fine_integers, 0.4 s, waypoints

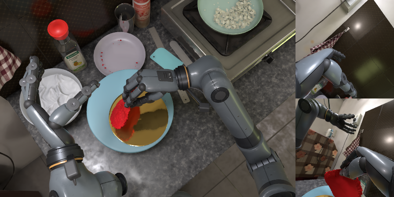R 506 -139 232, 18 73 -66, 52 50 69, 0, tips 17 36 125, 24 52 125, 6 52 126, -13 47 121. L 558 -36 467, 53 -85 -1, -85 -53 -5, 96, tips 17 13 122, 29 -106 124, 6 -107 125, -18 -107 121. Camera 297 -28 977, 24 -20 -95, -62 -79 1
50587,-13850,23195,-8793,-26624,-12657,5,1683,3558,12483,2394,5241,12505,560,5187,12647,-1260,4745,12117,55809,-3588,46680,16088,-9418,16374,9600,1684,1261,12197,2905,-10594,12350,560,-10686,12460,-1800,-10704,12098

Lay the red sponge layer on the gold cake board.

49153,-14963,19434,-8800,-26608,-12658,0,1680,4526,12194,2397,4776,12339,560,4637,12447,-1226,4789,12066,55794,-3615,46696,16086,-9419,16376,9600,1684,1261,12197,2905,-10594,12350,560,-10686,12460,-1799,-10704,12098
